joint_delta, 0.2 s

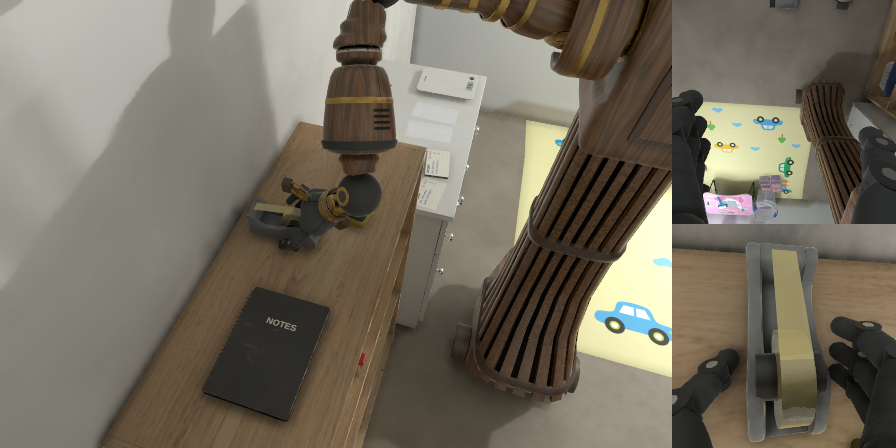R joints -48 115 103 -116 68 38, 405 -671 29, -16 -64 -75, -98 0 21, 77, tips 0 -48 145, 23 47 147, 0 47 147, -23 47 147. L joints 2 144 119 140 -68 107, 440 368 348, 1 1 -100, -1 -100 -1, 126, tips 0 76 145, 23 -74 147, 0 -74 147, -23 -74 147. Torso joints 934. Camera 983 -375 786, -61 -21 -76, -32 95 -1

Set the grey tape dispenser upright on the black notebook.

R499501500501499501490t500508500i500491500m500491500r500491500 L499501499500500499500
